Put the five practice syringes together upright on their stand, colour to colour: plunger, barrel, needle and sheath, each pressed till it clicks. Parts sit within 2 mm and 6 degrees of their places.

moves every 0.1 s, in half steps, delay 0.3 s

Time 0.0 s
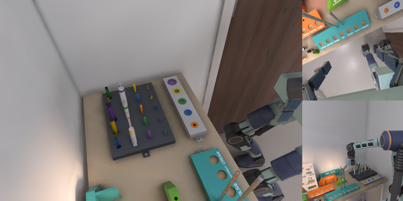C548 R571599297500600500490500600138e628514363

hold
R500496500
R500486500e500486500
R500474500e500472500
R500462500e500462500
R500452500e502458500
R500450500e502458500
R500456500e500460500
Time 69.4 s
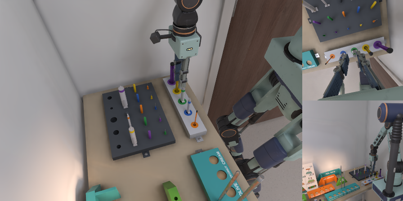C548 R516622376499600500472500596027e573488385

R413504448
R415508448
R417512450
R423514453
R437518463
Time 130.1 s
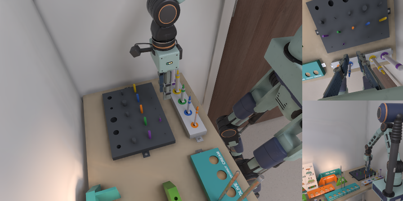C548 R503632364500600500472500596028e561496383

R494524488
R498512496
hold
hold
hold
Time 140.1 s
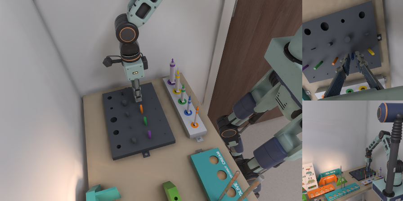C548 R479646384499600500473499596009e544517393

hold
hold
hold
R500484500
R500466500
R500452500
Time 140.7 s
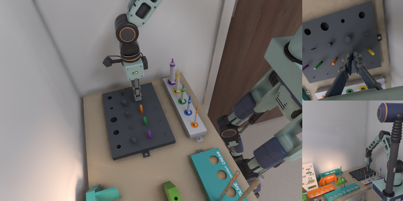C548 R479646384499600500473499596008e544517393

R506446498
R524446492500504500500
R546450483500510500500
R564450477500516498500
R576450473500520498500
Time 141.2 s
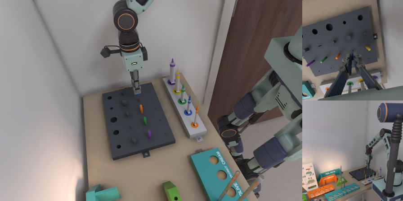C548 R481634383499600500474499597008e550509392

R579452471500520498500
R583454470500520498500
R585458470498522498500
R585462470498522498500
R583466470500520498500
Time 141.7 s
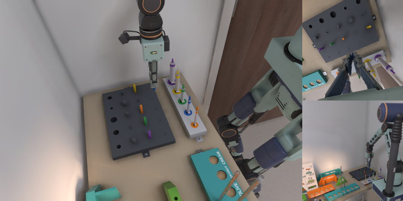C548 R501621376499600501492499600008e567492386

R579474471500520498500
R568488475500518498500
R552502481500512498500
R532510487498506498500
R514514494498504498500
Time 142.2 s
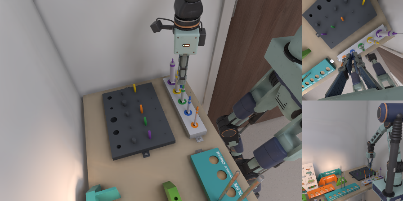C548 R523613368498600501511500599008e585481380

R504510500
hold
R500500500
hold
R500502500
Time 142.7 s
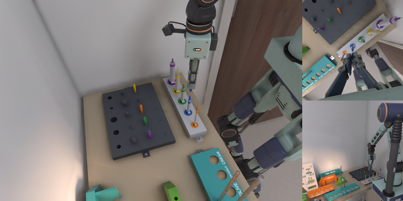C548 R527615366499600500514500599008e586481379

R500512500
R500526500500498500500
R500534500500484500500
R500536500500470500500
R500530500500464500500
R500524500500462502500
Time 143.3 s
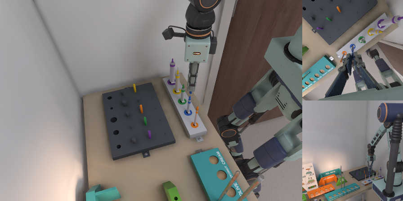C548 R527620366500600500509500600008e582483380

R500512500500464502500
R500504500500466500500
R500500500500478500500
hold
hold
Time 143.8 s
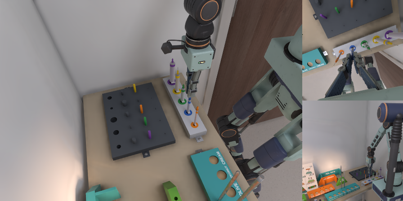C548 R527625366499600500474500596008e578485382

R500506500
R500510500
R502512500
R502514500
hold
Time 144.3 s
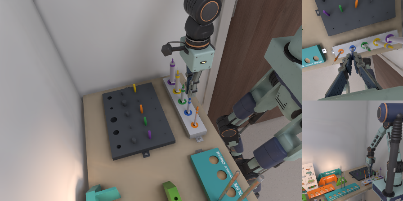C548 R527626366499600500472500596008e577485382

hold
R502508500
R500502500500500498511
R500502500
hold
hold
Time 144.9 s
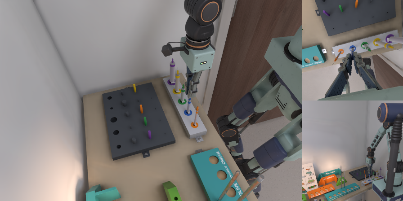C548 R527626366499600500472500596011e577485382

hold
hold
R500482500500500500509
R500464500
R498454500
R490456498
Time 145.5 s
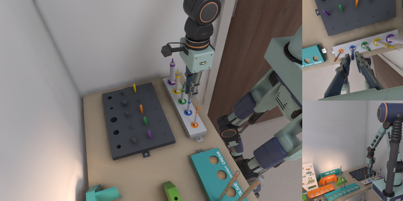C548 R527626366499600500472500596019e578485382

R466476491e494504506
R442500483e456522509
R422522477
R414534474
R412544474
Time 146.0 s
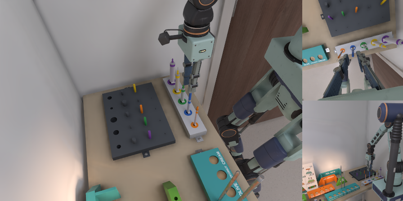C548 R522616365499600500472500596028e579484383

R414548476
R420550477
R428550479
R442546483
R458542487
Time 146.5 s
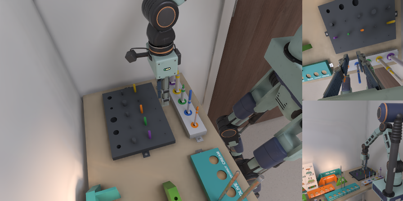C548 R499627359500600500472500596028e557499381

R476532492
R488520496
R496508500
hold
hold
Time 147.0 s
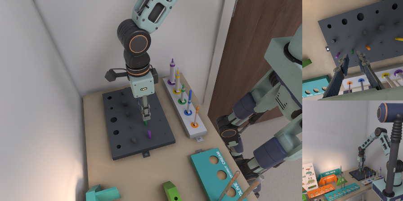C548 R487638355500600500472500596028e548509378

R500514500
R500526500
R500534500
R500532500500502500493
R500522500
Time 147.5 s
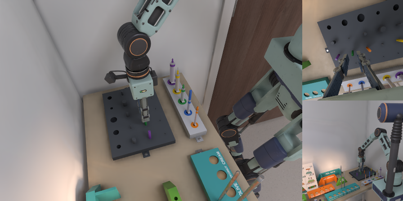C548 R487641355500600500472500596028e547511378

R500510500
hold
hold
R500500500500500500479
hold
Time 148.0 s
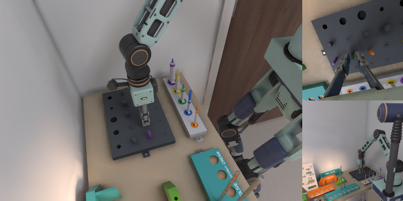C548 R487646355500600500473500596021e545513378

hold
hold
hold
hold
hold
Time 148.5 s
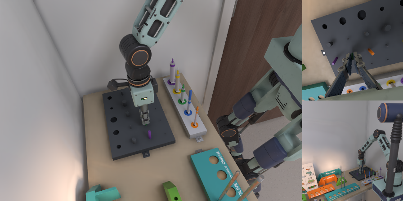C548 R487646355500600500473500596008e545513378

hold
R500482500
R500462500
R500444500
R502434502
R516434512500504500500
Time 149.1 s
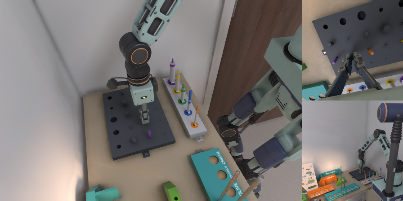C548 R487642355499600500473500596008e546511378

R534442525500510500500
R555448539500518500500
R569452549500524498500
R575456555500526498500
R577460557502526498500
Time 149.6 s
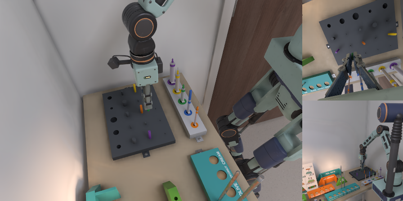C548 R496624361498600500483500599008e558498381

R577466557502526498500
R573470553500524498500
R563480547500522498500
R551488537500518498500
R532498523500510498500
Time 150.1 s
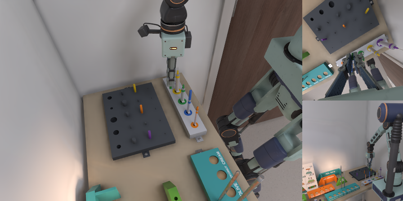C548 R515615375498600500504500600008e579484384

R518504514500506498500
R508506506
hold
hold
hold
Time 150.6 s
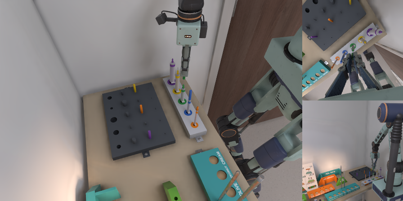C548 R523614381499600500514500599008e585482384

R500514500
R500528500500498500500
R500536500500484500500e474512514
R500536500500470500500e474514518
R500530500500464500500
R500522500500464500500
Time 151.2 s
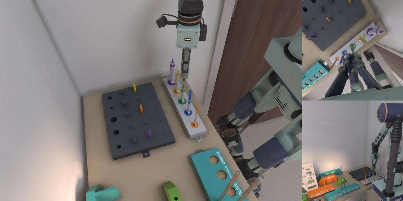C548 R523619381499600500509500600008e581483386

R500512500500464500500
R500504500500466500500
R500500500500478500500
hold
R500500500
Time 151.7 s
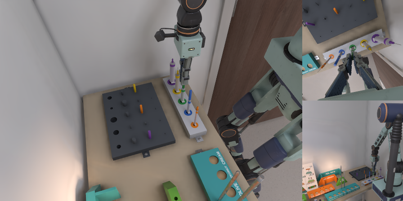C548 R523625381500600500479500598008e577486389

hold
hold
R500506500
R500510500
R502512500
R502514500
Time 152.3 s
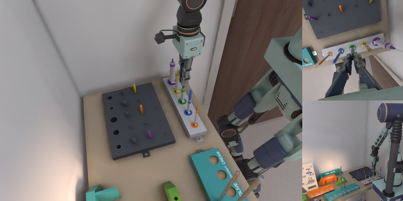C548 R523625381500600500473500596008e577486389

R502514500500500500500
hold
hold
R502508500
R502502500500500500511
hold
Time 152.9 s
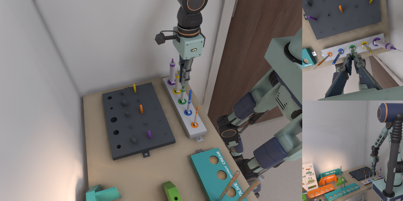C548 R523625381499600500473500596008e577486389

hold
hold
R498498500
hold
hold
